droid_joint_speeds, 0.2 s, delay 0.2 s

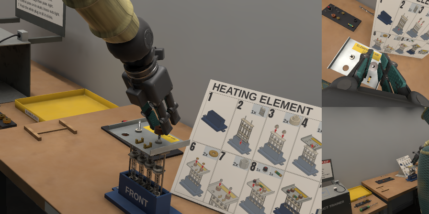R joints 158 39 5 118 117 18 16, 739 -349 234, 52 20 -83, 36 -93 0, 23. Torso joints 595. Camera 169 -1254 646, 49 80 -34, 86 -50 9

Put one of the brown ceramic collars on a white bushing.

[-0.08, -0.06, -0.05, 0.01, -0.07, -0.13, 0.07, 0.85, 0.000]
